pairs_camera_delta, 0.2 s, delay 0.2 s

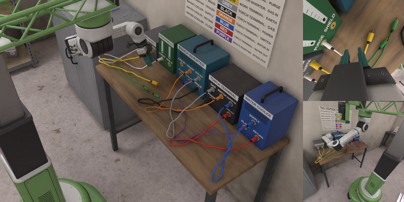R -8 -222 1943, 36 72 59, -19 68 -71, 28. Base. Camera 2085, -2 -73 -68

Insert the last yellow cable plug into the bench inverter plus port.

position x=+23 y=+59 z=-42 rotation rx=-0.1 ry=+16.2 rz=+15.0 | base forward=+0 left=+0 turn_left=+0.0
